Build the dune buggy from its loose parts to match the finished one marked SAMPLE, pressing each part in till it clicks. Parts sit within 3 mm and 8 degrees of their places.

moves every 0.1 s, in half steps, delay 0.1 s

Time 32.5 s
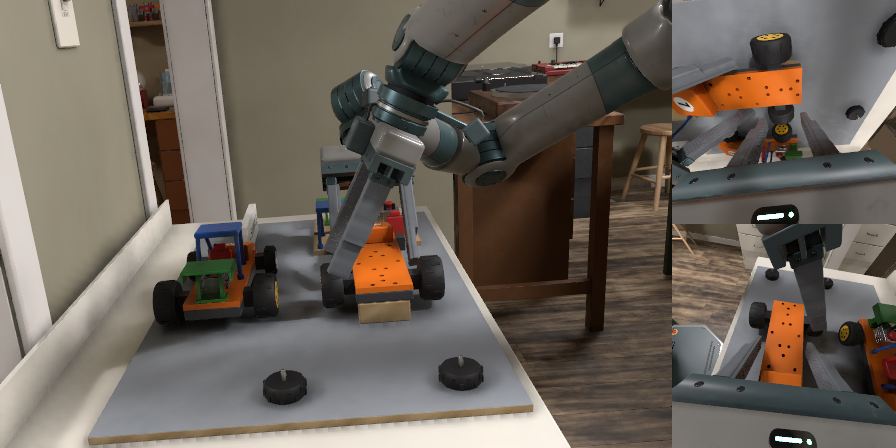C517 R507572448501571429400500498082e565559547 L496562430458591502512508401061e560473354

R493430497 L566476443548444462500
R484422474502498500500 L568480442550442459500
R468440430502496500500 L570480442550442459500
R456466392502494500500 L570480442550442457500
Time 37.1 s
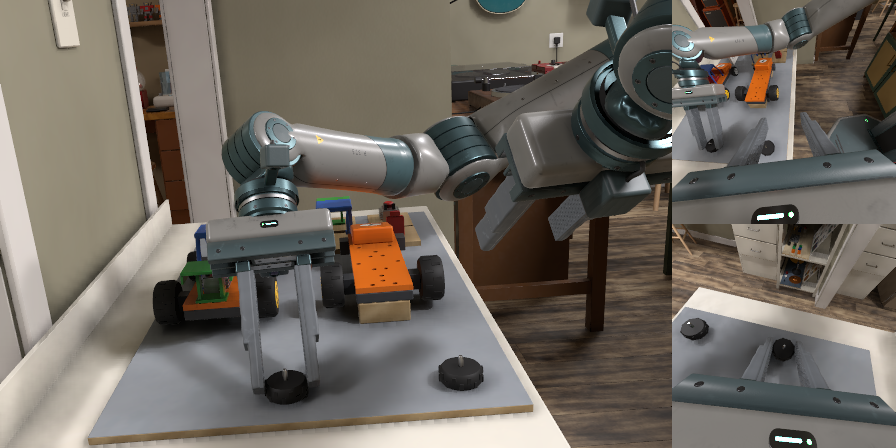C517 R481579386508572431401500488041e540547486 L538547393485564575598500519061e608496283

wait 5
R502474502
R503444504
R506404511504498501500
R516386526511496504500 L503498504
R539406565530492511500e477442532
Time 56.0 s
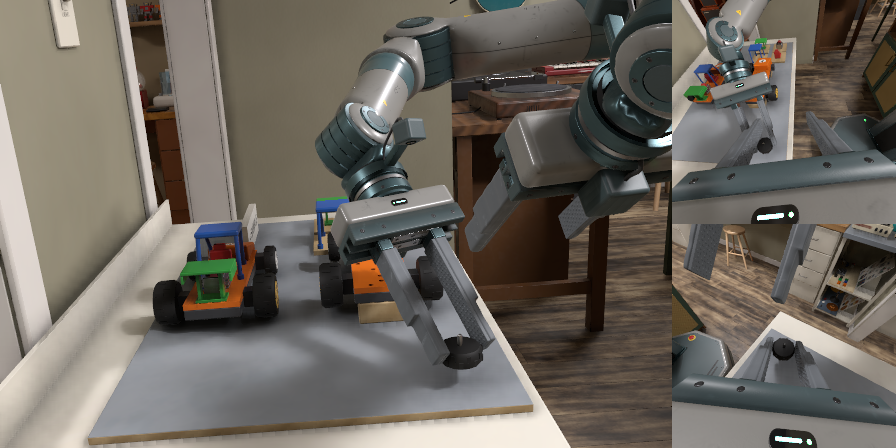C517 R523568388532564430409500459041e532505513 L538547393486564575598500519082e608496283

R473410585519490519500e510402535
R458450628529486528500e519406552
R448480654536484533500e523414555 L499500508
R444498667540484536500 L490504528
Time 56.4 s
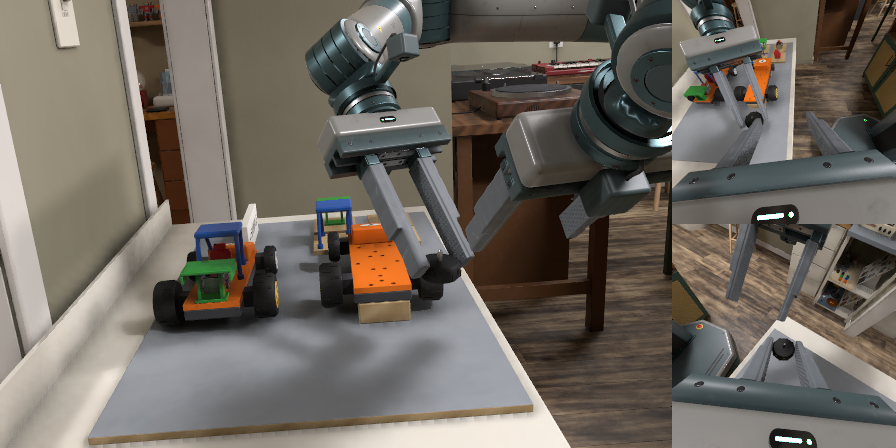C517 R518554402527575440412494453041e535489522 L538547393486564575598500519082e608496283

R441504672542484536500 L475508555500502500500
R441504672542482536500 L456516592500506500500e409502564
R439504674542482536500e530446548 L439522621500510500500e385506592
R439504674543482538500 L430526643498512502500
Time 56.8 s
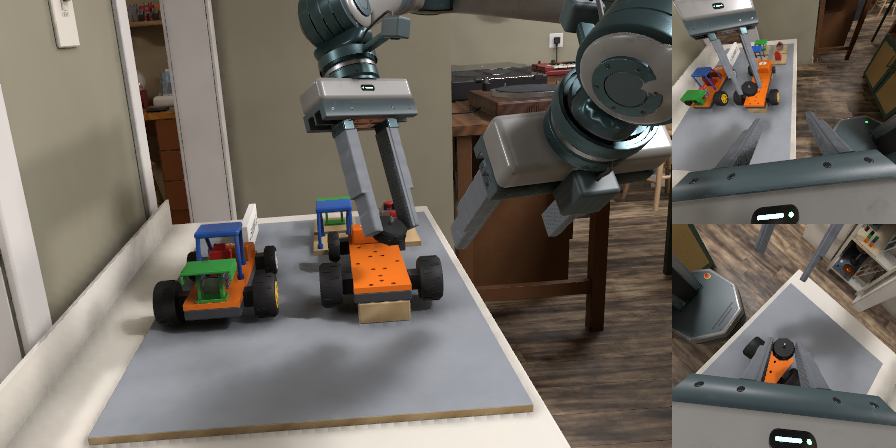C517 R508554431514591461419488443041e540479532 L533549404488564576599499517082e595496292

R439502674543484538500 L426526652498510502500
R441502672545484539500 L426528654500510502500
R441500672545484537500e537470551 L426528654500510502500
R441500672545482537500e537476551 L425528650500510502500
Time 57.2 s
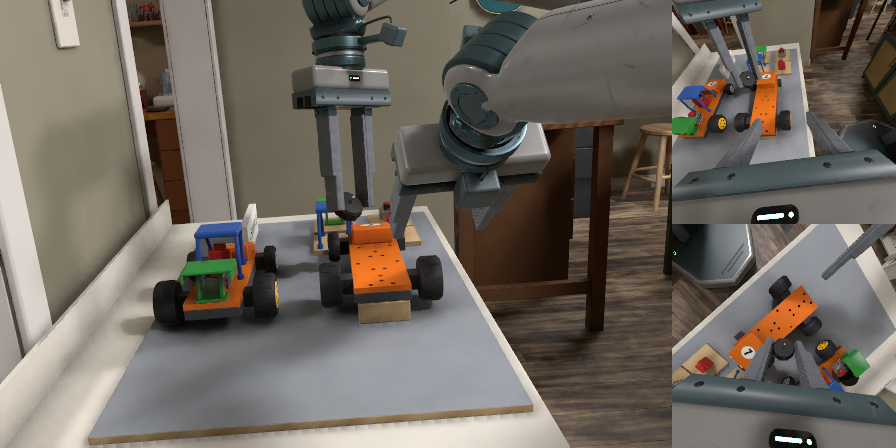C517 R499555457498598482427486433041e545474540 L522553426493565576599500510082e578498308

R441500672543482538500e537484551 L430526641500510502500
R441500670543482538500e540494556 L445528612
R440498668543484538500e538510559 L464526577500504502500
R440496668543484538500e539532567 L482518537
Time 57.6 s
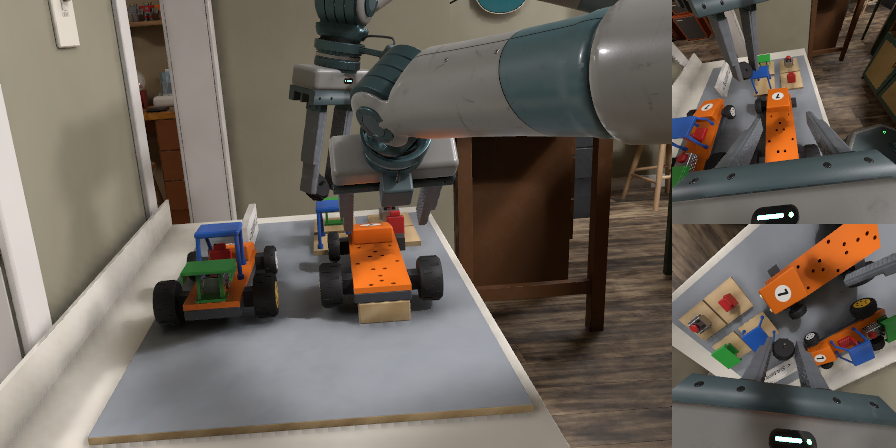C517 R486555490473596507438489422041e555471553 L509559453498565576600499503082e562506336

R442498664543484538500e540546569
R446504653538484536500e540562569 L498500500
R453510633533486531500e536560559
R465522599526490524500e525548541
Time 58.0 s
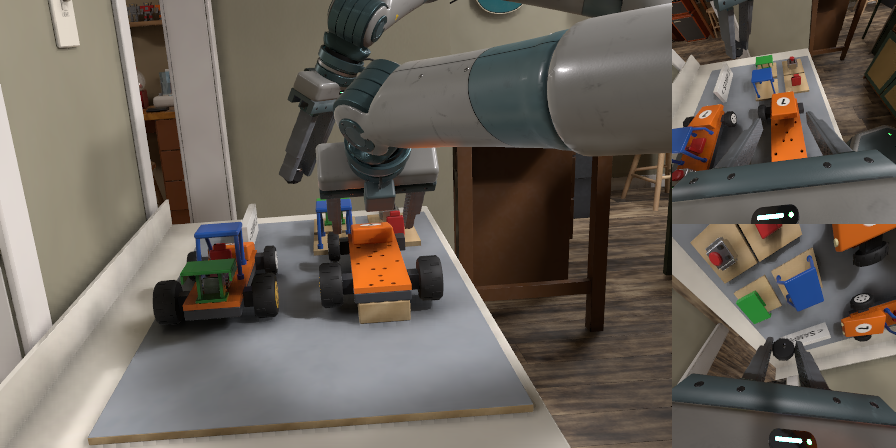C517 R477555514455586523447495416041e560476563 L507561456498565576600500503082e561507338

R480532562519494515500
R491542530
R496548513505498503500
R501552504
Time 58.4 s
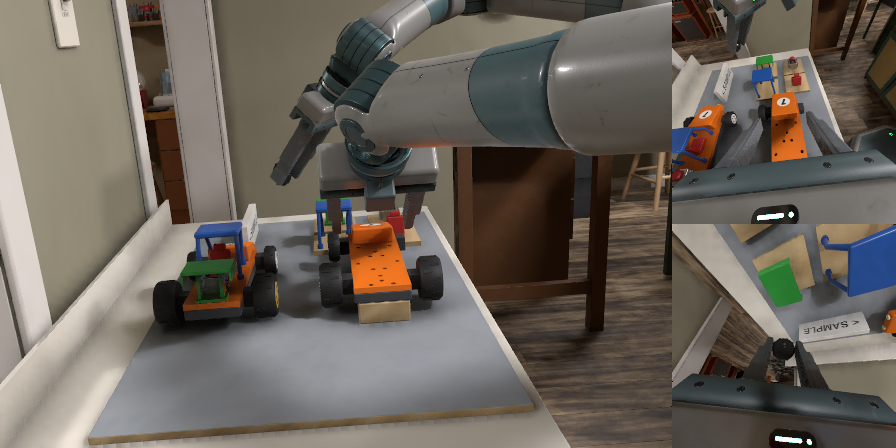C517 R472561528445577531451500413041e564484568 L507561456498565576600500503082e561507338

R502554502
R504552499500500502500
R502552498e487542494
R502550498e489542496
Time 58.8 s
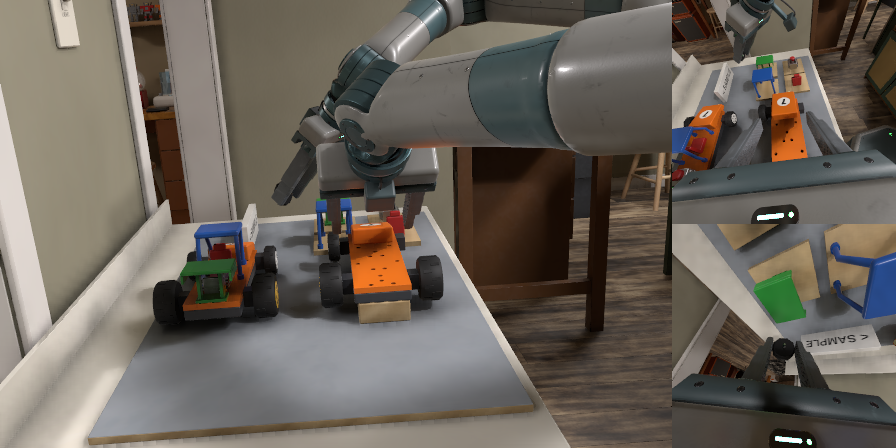C517 R472571529444577531451500413041e562489568 L507561456498565576600500503082e561507338

R502546498
R504530499
R504514497
hold
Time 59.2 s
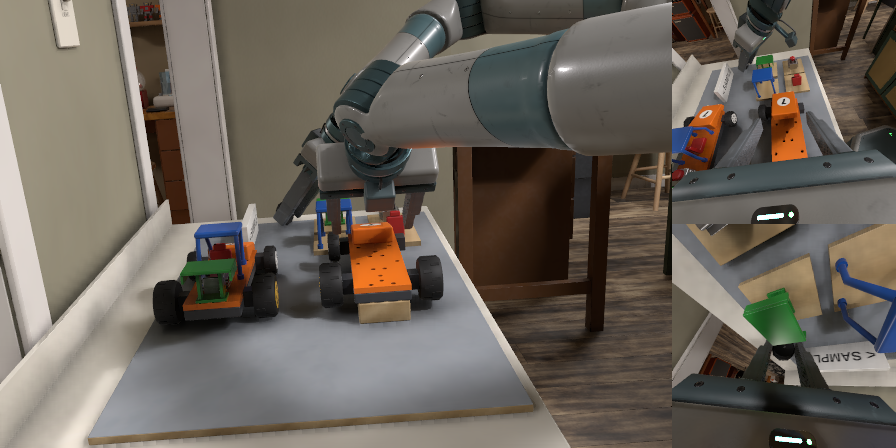C517 R472578529444577531451500413041e561493568 L507561456498565576600500503082e561507338

hold
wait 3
L501498496
hold
hold
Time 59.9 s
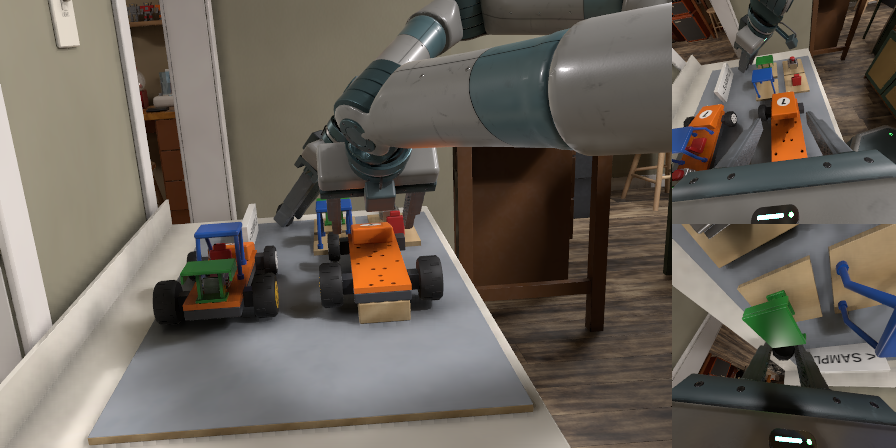C517 R472578529443576531451500413041e561494568 L507561455498565576600500503082e561507338

hold
hold
R502498500500500500500
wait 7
R502498498500500500510
R502498498500500500507
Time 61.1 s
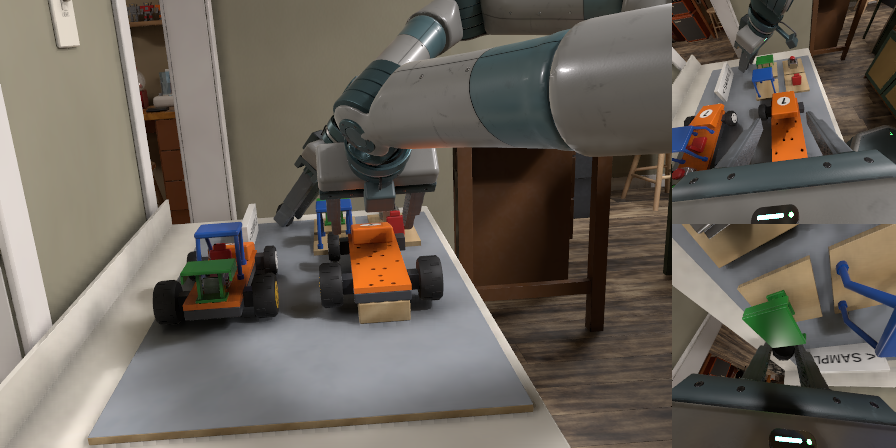C517 R472578529443576531451500413041e561494568 L507561455498565576600500503082e561507338

R502496498
hold
R502496500500500498500 L504502497
R502500500491500485500 L503516495502502500500
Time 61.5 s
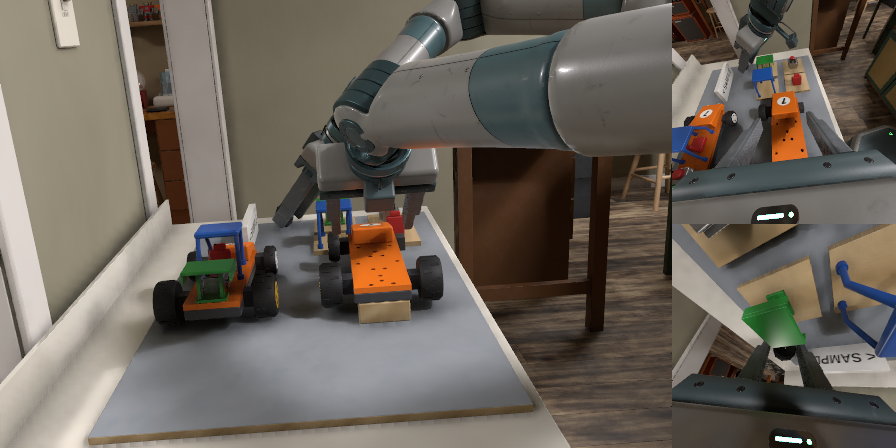C517 R472578529444576531451500413048e561494568 L507561455498565576600500503082e561507338

R500502502485500470500 L505534495502504500500
R498502502474500454500 L505550495
R498502500468500442500 L504554497
R498500500463500437500 L502546500
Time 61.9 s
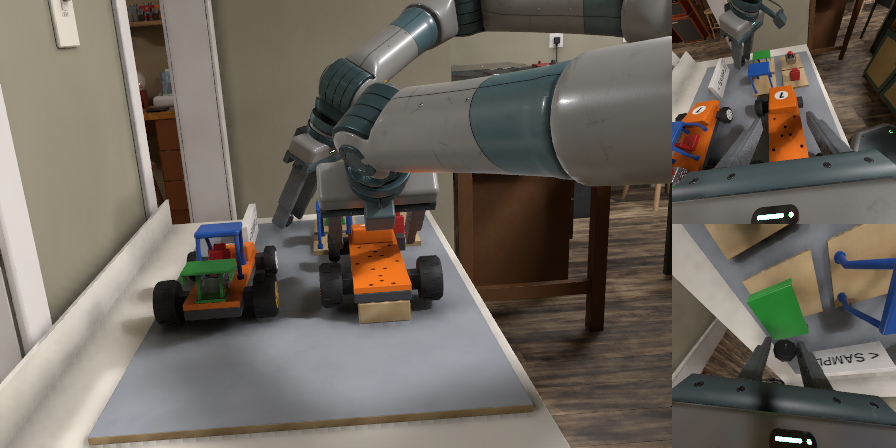C517 R472579530463591521451501413048e560491566 L507568455499564577600500501082e562513338

R497496496464500439500 L502534500
R499496496467500447500
R501494494475500459500
R503494495484500476500
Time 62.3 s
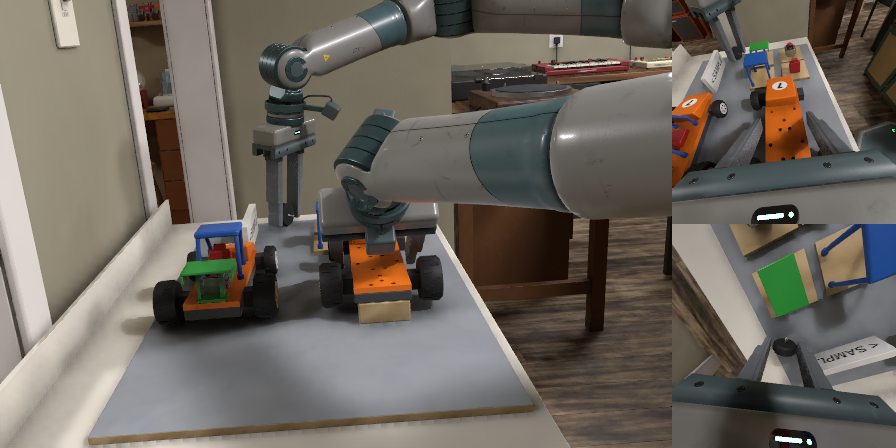C517 R471579530496600502451500413048e552493557 L507573455499564577600500501082e562516338

hold
hold
R504498499502500500460 L504498499500500500460
R504498499502500500460 L502498500500500500460
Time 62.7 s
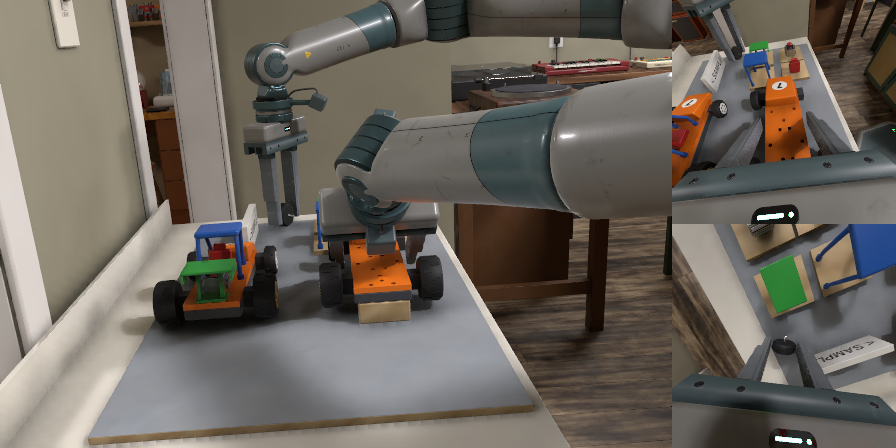C517 R471579529500600499451499413045e551494555 L507573455499564577600500501082e562516338

R502498500502500500460 L502498500500500500460
L502498500500500500490
L502498500500500500490
L502498500500500500490
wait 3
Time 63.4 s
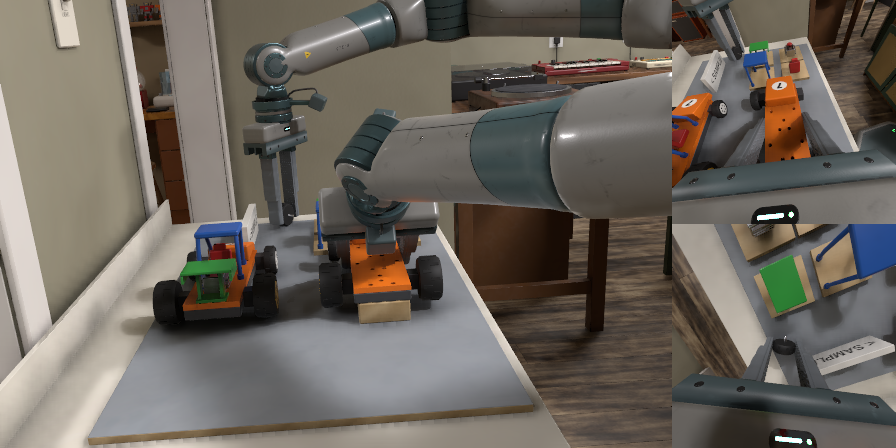C517 R471579529500600500451500413040e551494555 L507573455499564577600500501066e562516339

hold
R504472499
R504440499
R504392497 L504498497
R509368490500508500500
R524380474500528500500e510444500
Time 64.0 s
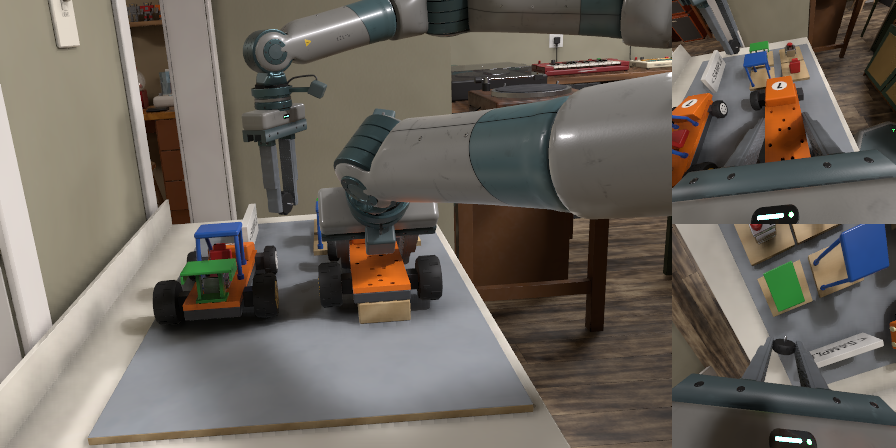C517 R471568530500600500451500413040e552488556 L507573455499564577600500501066e562516338

R541414455500552500500e515450506
R555456442500572498500
R562480433500582498500
R566494430500586498500
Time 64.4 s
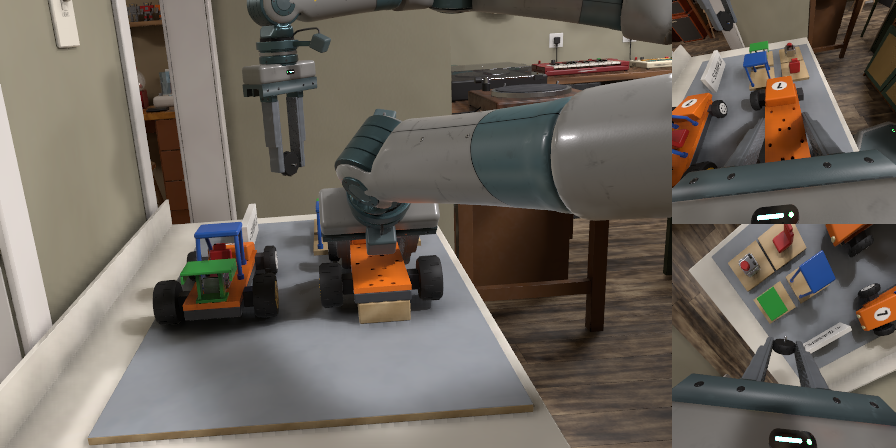C517 R477554522499600500427500432040e556480559 L507573455499564577600500501066e562516338

R565496429500588500500
R565496429498588500500
R568498430498588498500e504484499
R568498430498588498500e501480494
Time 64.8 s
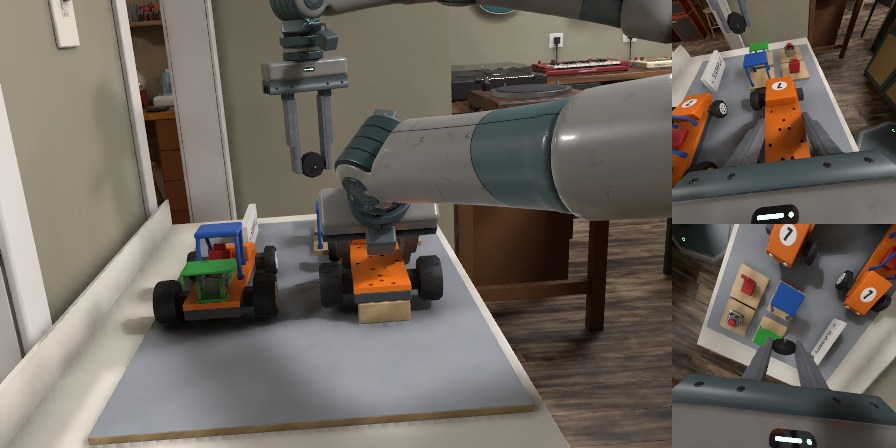C517 R488554510499600500402499478040e558478561 L507573455499564577600500501066e562516338

R567496428498588498500
R565496429500588500500
R565498429500588500500
R566498430500588500500
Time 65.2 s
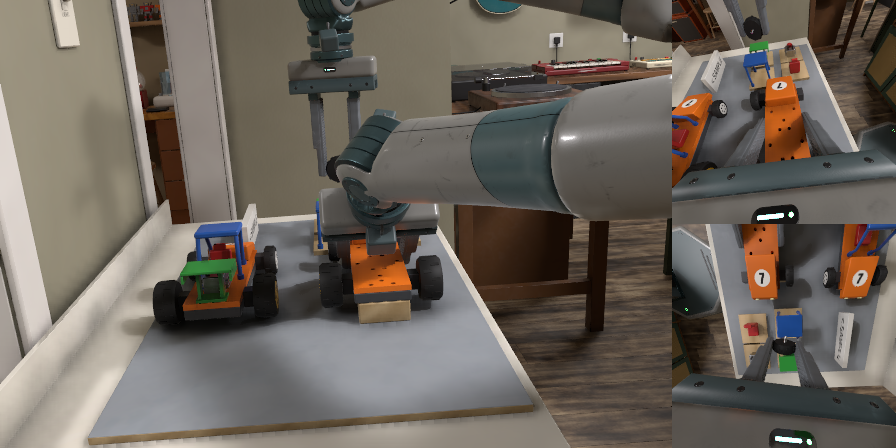C517 R500554498499600500405499530040e558474559 L507573455499564577600500501066e562516338

R566498430498588498500e490476477
R566496430498588498500
R565496429498588498500
R567496428500588500500
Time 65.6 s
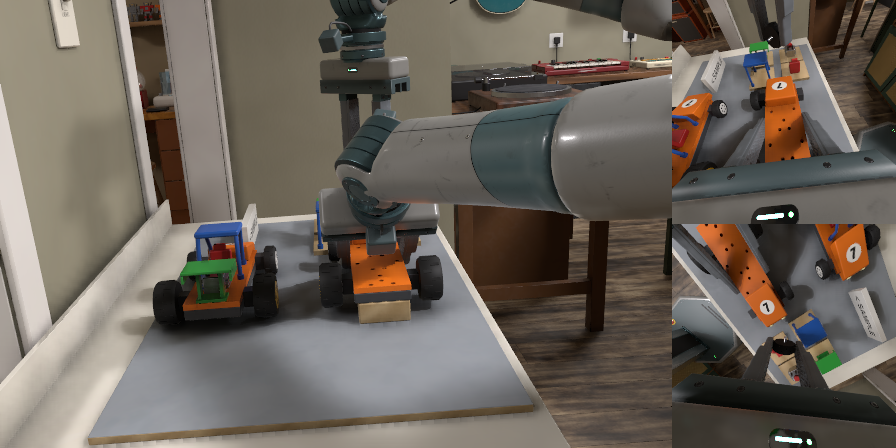C517 R511554487500600500433500574040e557470556 L507573455499564577600500501066e562516338

R566500430500586500500
R564506433500584500500e481470457
R557516438500578498500
R543536452500560498500
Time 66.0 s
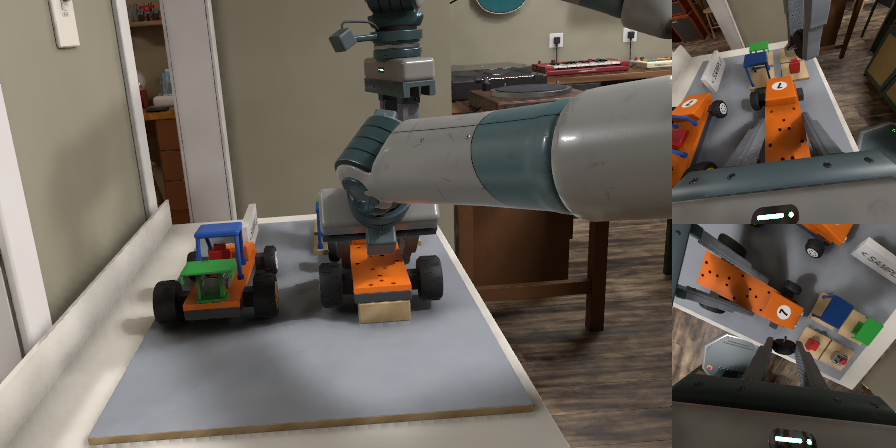C517 R521555475499600500477500597040e554464549 L507573455499564577600500501066e562516338

R527556469500538498500
R512572486
R503576493
R502574498
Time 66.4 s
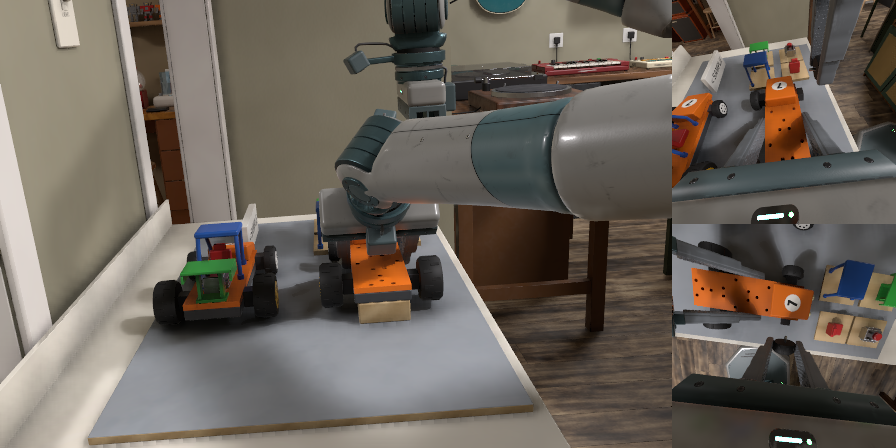C517 R526563470500600500499500600040e551467546 L507573455499564577600500501066e562516338

R500564498498500502500
R500542500
hold
hold
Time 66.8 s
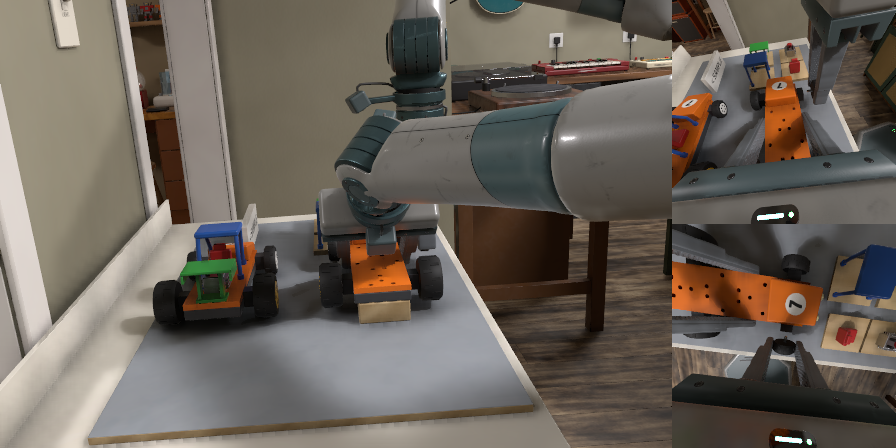C517 R525575470500600499500501600040e548474545 L507573455499564577600500501066e562516338

hold
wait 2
R503496495
R503496493
hold
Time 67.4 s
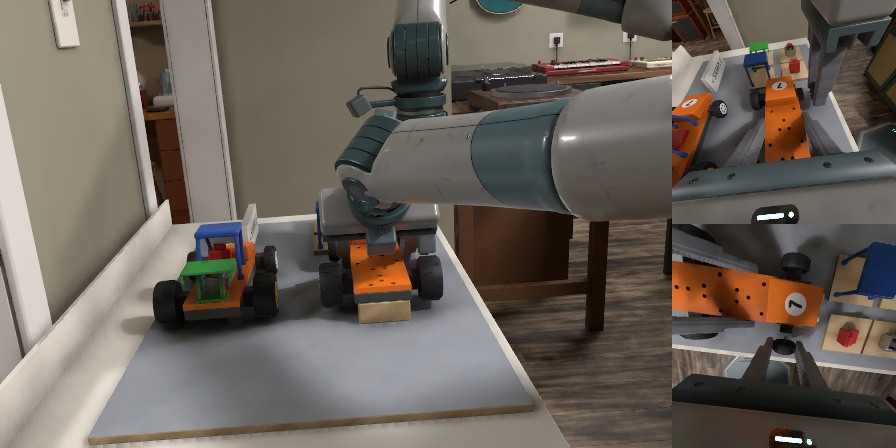C517 R525575470500600499500501600040e548474545 L507573455499564577600500501066e562516338

hold
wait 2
R498498500502500500500e497494492
R494498501502498500500
R490496502
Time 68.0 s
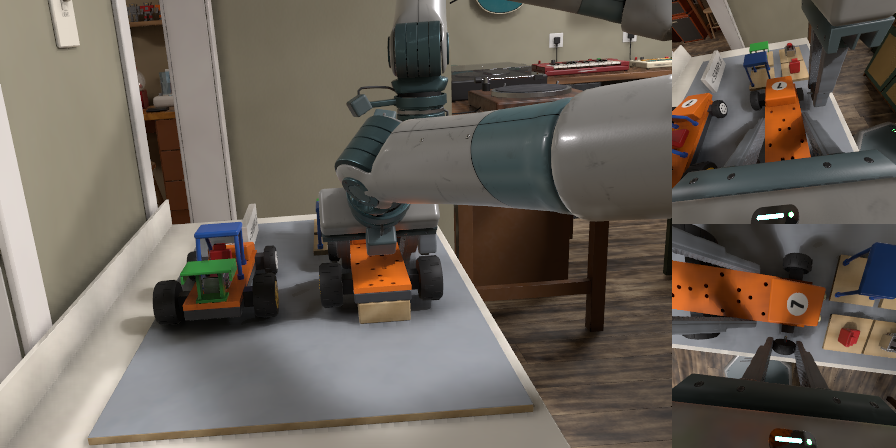C517 R525575469500600500500500600040e548473544 L507573455499564577600500501066e562516338

R490496500
R488498500
R489498498
R489498498
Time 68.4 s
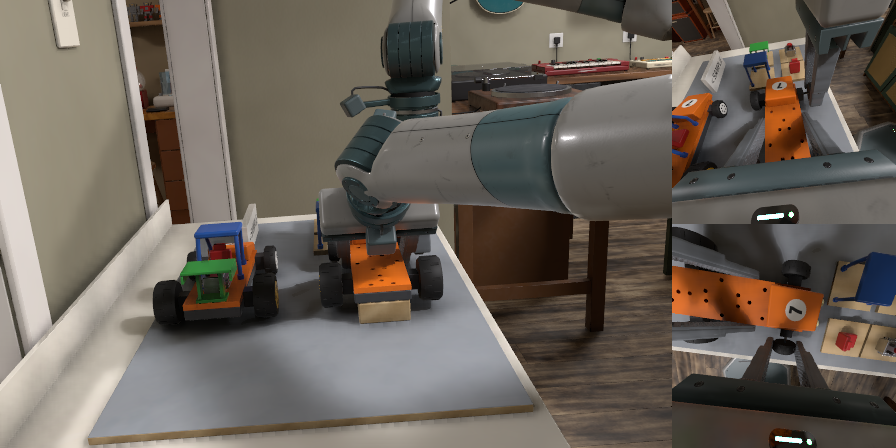C517 R523575469500600500499500600040e547473543 L507573455499564577600500501066e562516338

R488498498 L506500499
R488496500 L510498498
R488496500 L512498498
R488496500 L514498500
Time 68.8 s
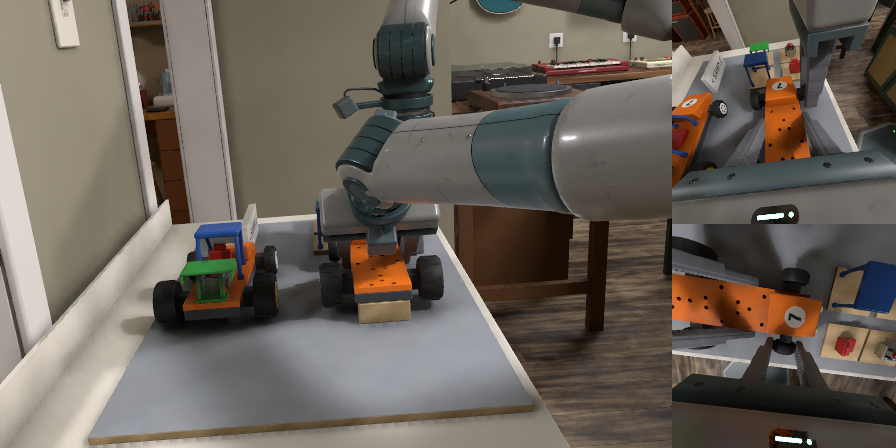C517 R521575469501600500498500600040e547473543 L507573455498564577600500502066e562516338

R486496498 L518498499
R486496498 L520500501
R484496499 L522500500
L525500502
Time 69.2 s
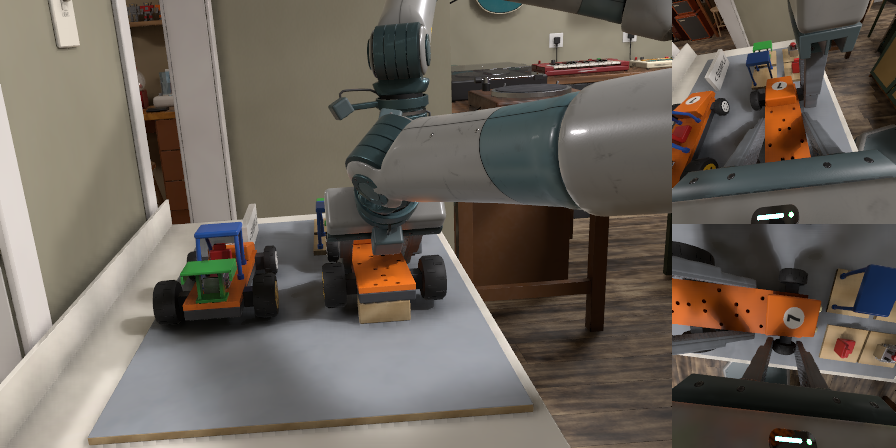C517 R520575469502600500498500600040e547474542 L507573454495564577600501506066e563514336

hold
hold
R498496498 L513500504
R506496499 L505500503
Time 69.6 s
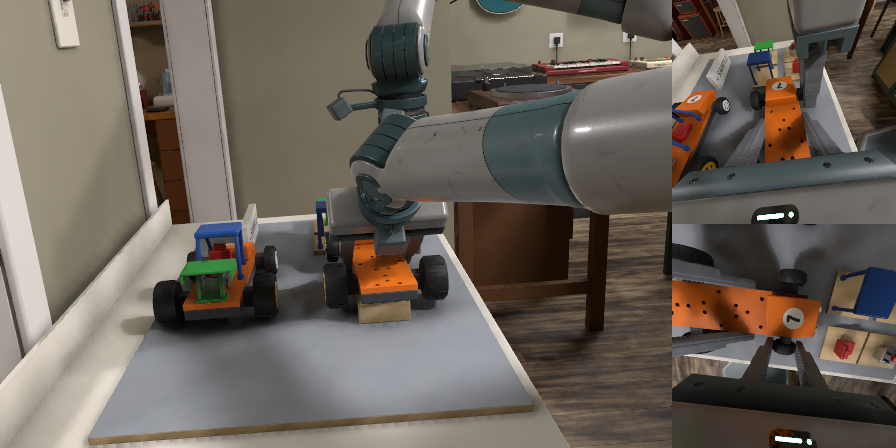C517 R520575469502600500497500600040e547474542 L507573454494564577600501507066e563514336

R508496499 L503500504
R504496499500502502510 L502500502500506498516
R502496500500502500509
hold
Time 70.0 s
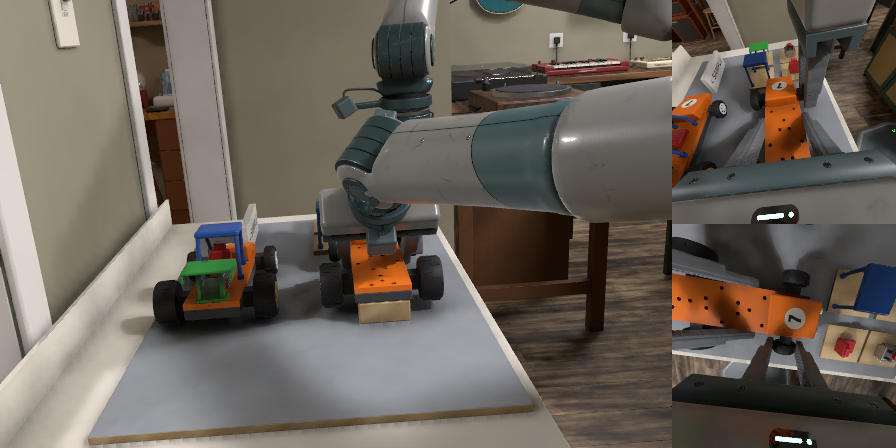C517 R521575469500600500498500600050e547473543 L507573455500564577600500501082e562517338

hold
hold
hold
R502472500 L500476490
R502444502500498502500 L500456478
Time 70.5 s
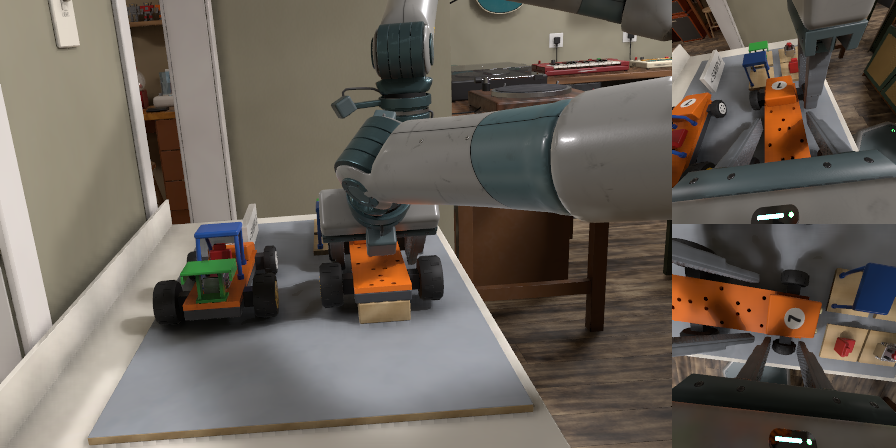C517 R521574469501600500499500600049e547473543 L507573455500564577600500501082e562516338

R502420512495488507500e529468530 L500430449
R502418526488474512500e548476561 L504424422
R498442549479456520500e572506604 L502428390
R495472566474442527500 L505440369
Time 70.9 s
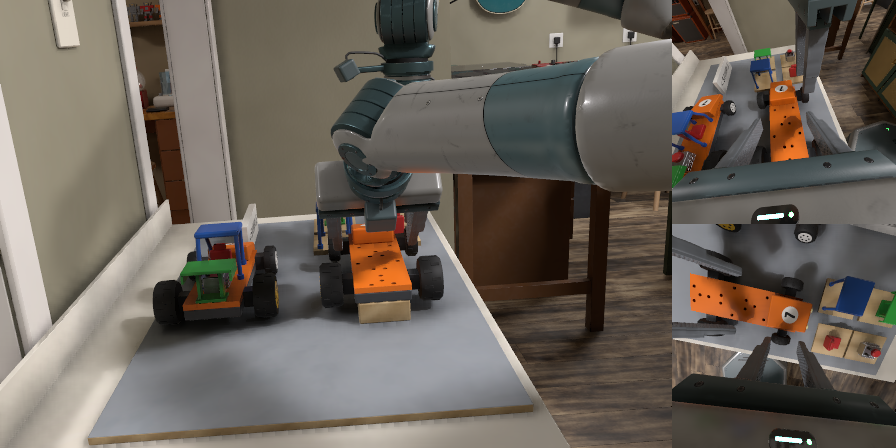C517 R520561473494600494485505599049e555469553 L507561443499564577600500501082e565509329

R495498578470434529500 L503450358e546480411
R495506580469430531500 L502454354
R495508580467430532500 L503458360
R496506578469430531500 L505460368
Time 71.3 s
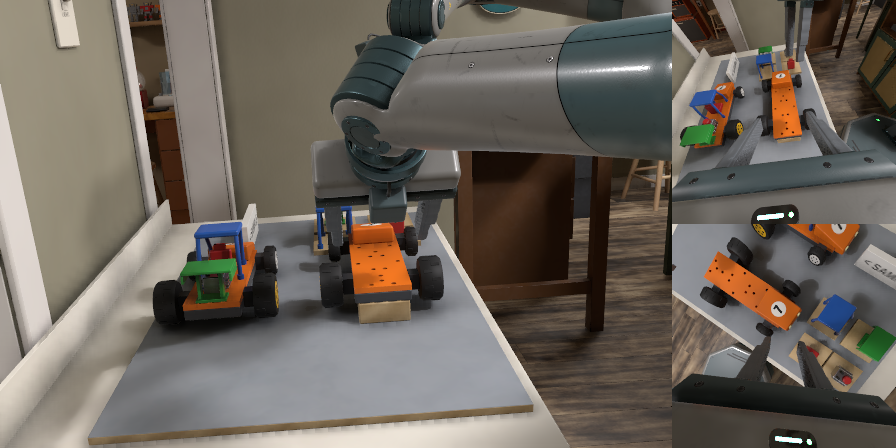C517 R519562487484594471446516582049e575483578 L507553419499564577600500501082e574506313

R496506574471434531500 L503466394
R497504569472436529500 L503476420
R497504567472440527500 L502486451
R497504565472440527500 L502492473
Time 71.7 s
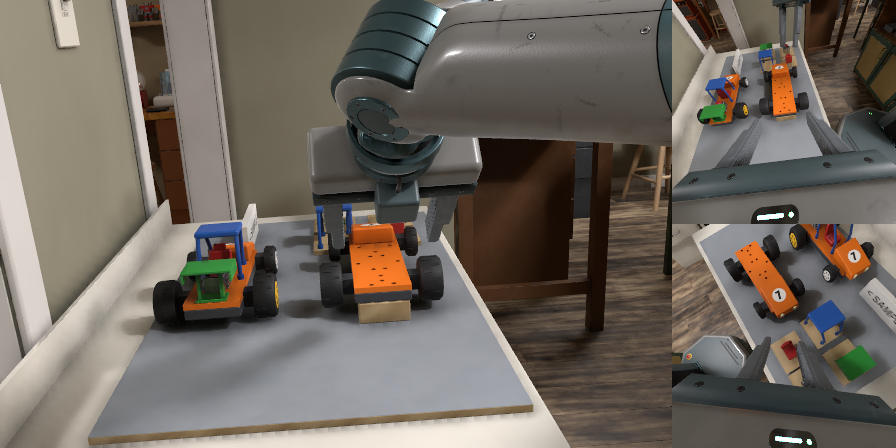C517 R518563500484584448416517552049e593496590 L508548403499564577600500501082e580505305

R498504565472442527500
R498502565472440529500
R500502565474440529500
R499506557476448526500
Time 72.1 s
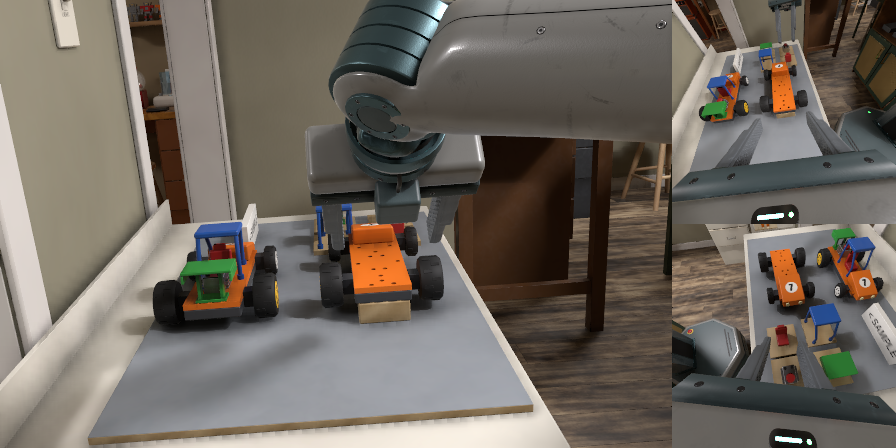C517 R517564512493572431402508518049e599501593 L508548402500564577600500501082e581505305

R501512542483460519500
R502514524490476512500
hold
R502502502498496502500
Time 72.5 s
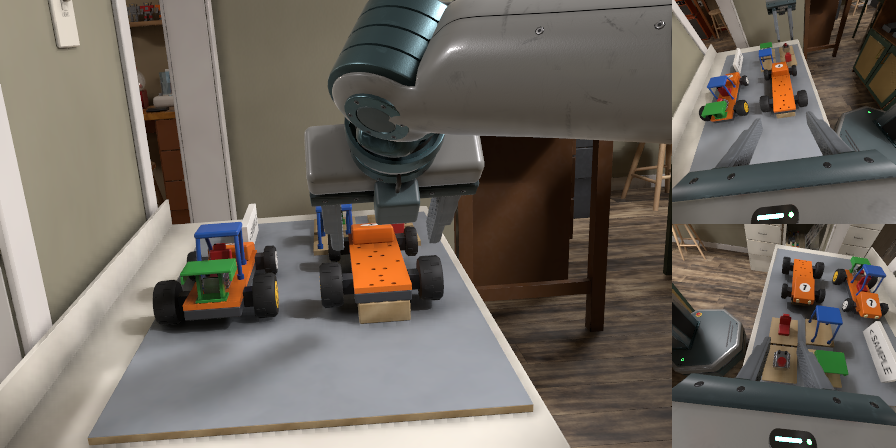C517 R517566517500566425400500499049e597502592 L507548402500564577600500501082e581505305

hold
hold
R502514500
R504528499502498500500
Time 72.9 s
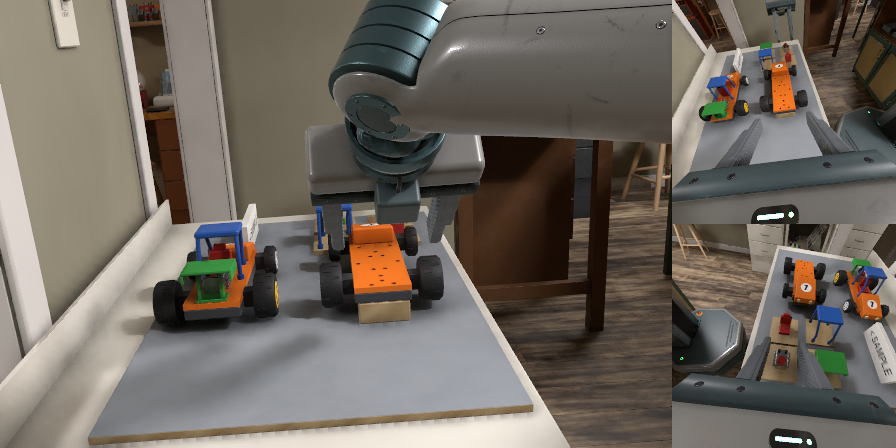C517 R517567518501565424400500499049e596502592 L508548402500564577600500501082e581505305

R504542501
R504544499
R502538500
R502528500
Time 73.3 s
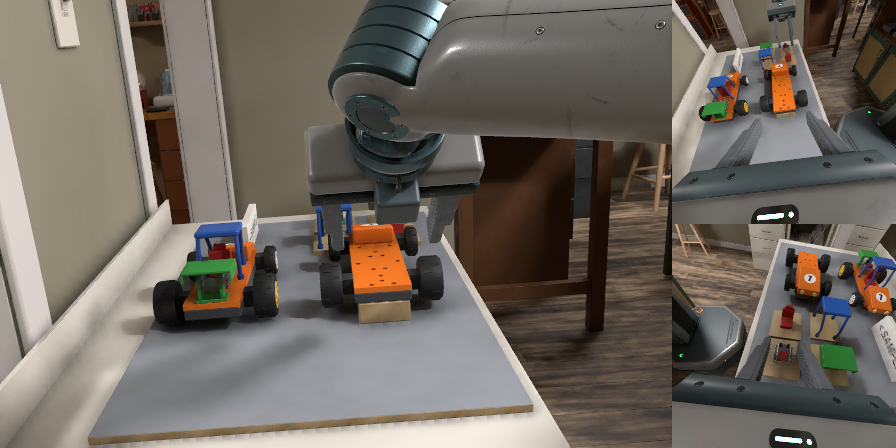C517 R517574518502566425400500498049e595502591 L508548402500564577600500501082e581505305

R502514500
R502506500
hold
hold
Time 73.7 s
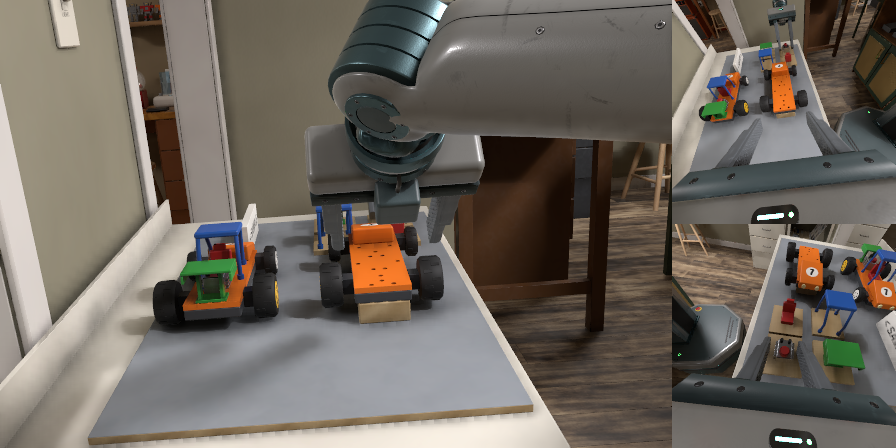C517 R517577518502566425400500498049e594503591 L508548402500564577600500501082e581505305

R502496498500500500460
R502496498500500500460
R502496498500500500460
R502498500500500500490
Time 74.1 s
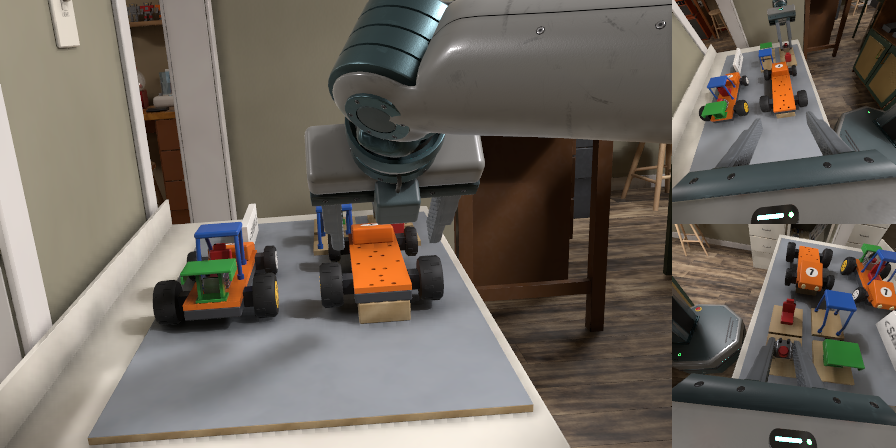C517 R517577518502566425400500498033e594503591 L508548402500564577600500501082e581505305

R502498500500500500490
R502498500500500500490
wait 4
R504474497
R502446498
R501406494
R502384486
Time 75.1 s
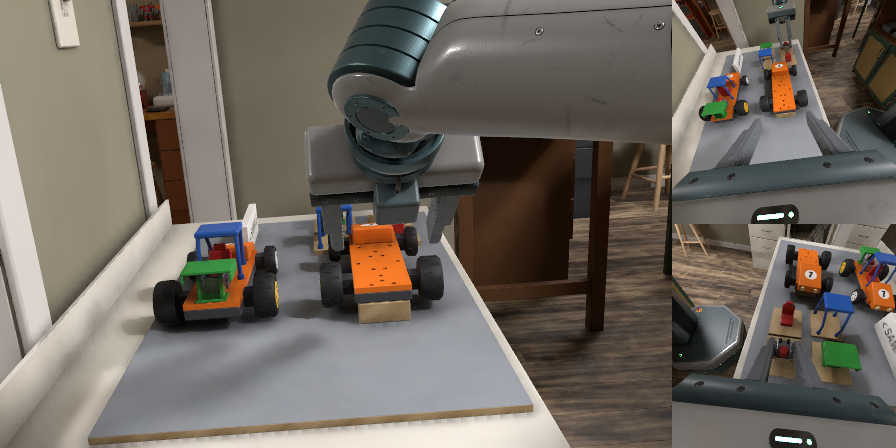C517 R517573518501566425400500498033e595503591 L507548402500564577600500501082e581505305

R498392448
R493422406e460474480
R486458366
R483482349
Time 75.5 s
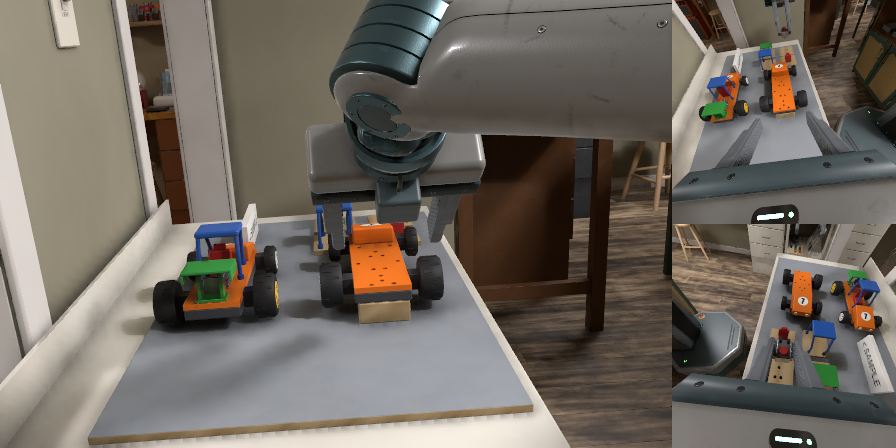C517 R516555508502566425400500498033e592498590 L508548402500564577600500501082e581505305

R484494342500500500500
R484498342e408478444
R484498340e402472433
R484500340
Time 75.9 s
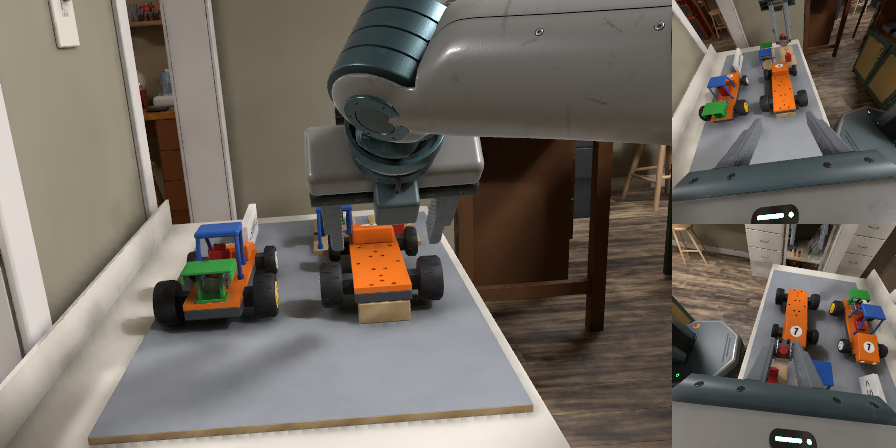C517 R513554485502566425400501497033e581496583 L507548402500564577600500501082e581505305

R484500339
R482498341
R484500340
R485502348e408474394
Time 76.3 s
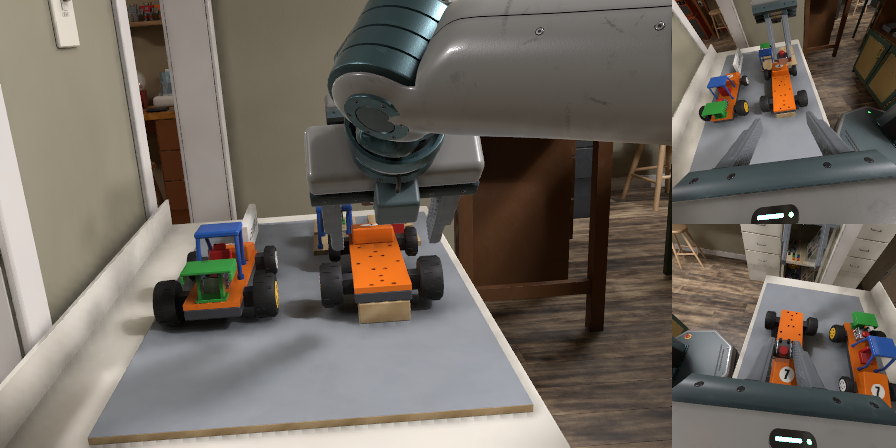C517 R510555454503567425400501497033e560490566 L507548402500564577600500501082e581505305

R488518374e424488407
R491536410
R496552452
R498552478 L502498502
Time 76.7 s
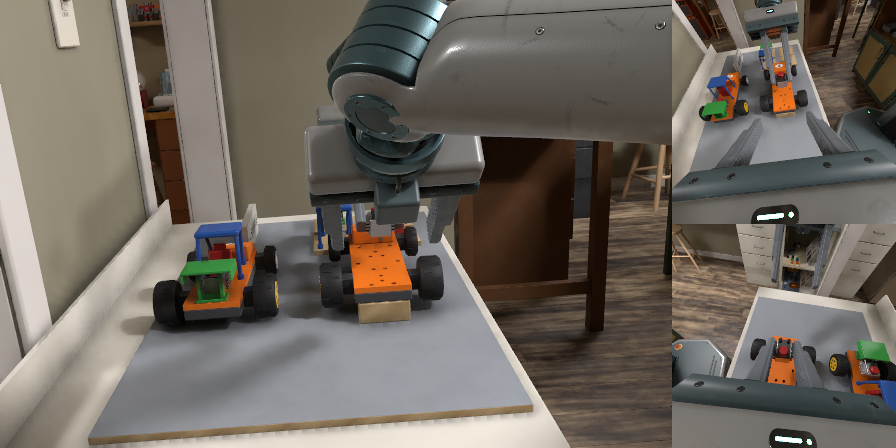C517 R508558433502566425400501497033e549489552 L508548402500564577600500501082e581505305

R501536496500502500500
hold
R502504500
hold
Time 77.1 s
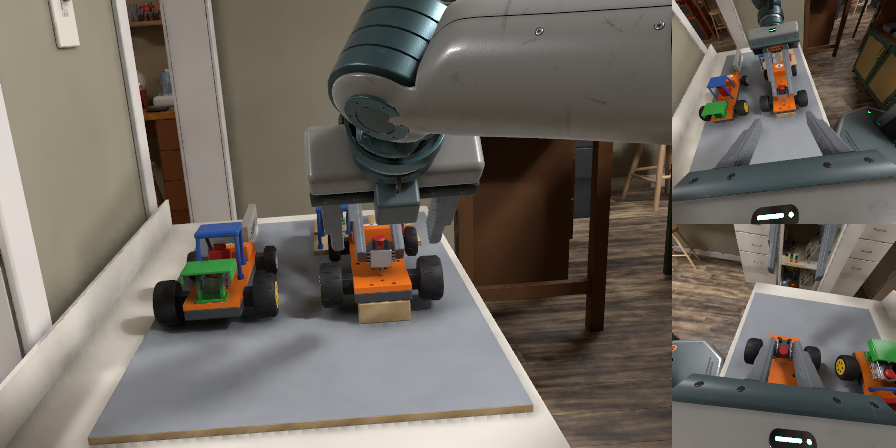C517 R508564432502566425400501498033e548492551 L508548402500564577600500501082e581505305

hold
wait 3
R502498502
hold
hold
